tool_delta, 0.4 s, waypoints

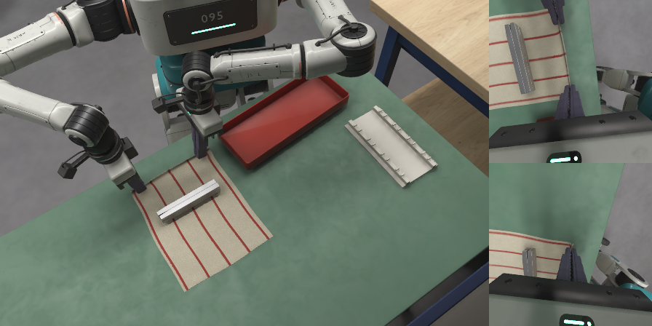R -290 889 491, 11 99 6, -53 1 85, 2. L -151 889 583, -11 99 -7, -53 0 85, 2. Camera 1763, -4 85 52, 100 5 0

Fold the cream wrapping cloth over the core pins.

R499492486496500500502 L501492486496499499499
